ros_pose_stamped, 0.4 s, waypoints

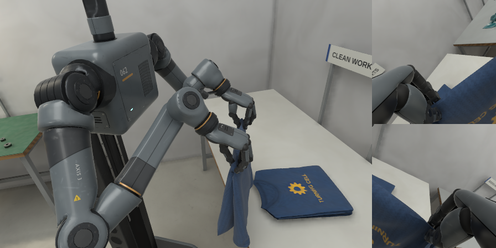R 439 -102 1241, 10 1 -99, 99 1 10, 2, tips 18 34 124, 24 53 126, 6 53 125, -13 48 121. L 441 100 1241, 11 0 -99, -99 1 -11, 5, tips 13 -32 124, 24 -53 126, 6 -54 125, -13 -50 122. Base. Camera 477 -584 1655, -29 81 -51, 95 28 -11
right_pose: {position: {x: 0.4385, y: -0.1021, z: 1.2411}, orientation: {x: 0.704, y: 0.708, z: 0.041, w: 0.032}}
right_gripper: {position: 0.0024}
right_thumb: {thumb_x: 0.0182, thumb_y: 0.0341, thumb_z: 0.1240}
right_index: {index_x: 0.0240, index_y: 0.0534, index_z: 0.1258}
right_middle: {middle_x: 0.0056, middle_y: 0.0527, middle_z: 0.1247}
right_ring: {ring_x: -0.0126, ring_y: 0.0478, ring_z: 0.1213}
left_pose: {position: {x: 0.4412, y: 0.1002, z: 1.2407}, orientation: {x: -0.703, y: 0.709, z: -0.039, w: 0.036}}
left_gripper: {position: 0.0047}
left_thumb: {thumb_x: 0.0132, thumb_y: -0.0323, thumb_z: 0.1240}
left_index: {index_x: 0.0240, index_y: -0.0529, index_z: 0.1257}
left_middle: {middle_x: 0.0056, middle_y: -0.0540, middle_z: 0.1253}
left_ring: {ring_x: -0.0128, ring_y: -0.0498, ring_z: 0.1220}
base: {forward: 0.0000, left: 0.0000, turn_left: 0.000}

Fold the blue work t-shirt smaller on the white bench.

right_pose: {position: {x: 0.4377, y: -0.1030, z: 1.2409}, orientation: {x: 0.704, y: 0.708, z: 0.041, w: 0.032}}
right_gripper: {position: 0.0000}
right_thumb: {thumb_x: 0.0194, thumb_y: 0.0550, thumb_z: 0.1164}
right_index: {index_x: 0.0230, index_y: 0.0402, index_z: 0.1197}
right_middle: {middle_x: 0.0056, middle_y: 0.0465, middle_z: 0.1216}
right_ring: {ring_x: -0.0121, ring_y: 0.0471, ring_z: 0.1210}
left_pose: {position: {x: 0.4408, y: 0.0998, z: 1.2411}, orientation: {x: -0.703, y: 0.709, z: -0.038, w: 0.037}}
left_gripper: {position: 0.0000}
left_thumb: {thumb_x: 0.0194, thumb_y: -0.0546, thumb_z: 0.1164}
left_index: {index_x: 0.0230, index_y: -0.0403, index_z: 0.1203}
left_middle: {middle_x: 0.0056, middle_y: -0.0467, middle_z: 0.1217}
left_ring: {ring_x: -0.0122, ring_y: -0.0481, ring_z: 0.1204}
base: {forward: 0.0000, left: 0.0000, turn_left: 0.178}
